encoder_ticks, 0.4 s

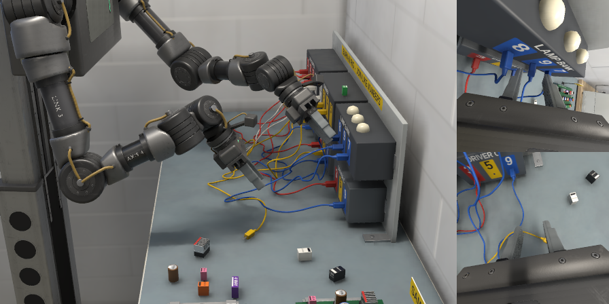R joints 10 12 -11 114 -46 -81 52, 537 -211 135, 61 2 -79, 12 -99 7, 37. L joints 40 -8 -33 68 -19 -51 79, 703 -92 202, 65 -44 -62, 9 -76 64, 37. Torso joints 930. Base. Camera 614 -1563 813, -10 91 -41, 99 10 -2
2161,2190,1926,3341,1529,1131,2644,37,2500,1955,1670,2822,1833,1465,2952,37,930,0,0,2048

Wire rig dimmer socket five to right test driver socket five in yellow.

2166,2058,2080,3326,1399,1058,2580,37,2431,2012,1535,2999,1972,1394,2968,37,929,0,0,2048
